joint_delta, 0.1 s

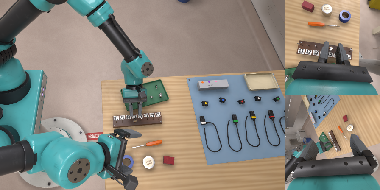R joints -6 2 131 -68 7 -89, 554 -254 304, 70 21 -69, -25 -82 -51, 94. L joints -17 45 96 51 38 68, 595 -56 88, 4 -78 -63, -100 -5 0, 23. Camera 530 -365 891, 11 43 -89, 99 -7 9

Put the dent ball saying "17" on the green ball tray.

R500500500501500499500 L500504496503500498500
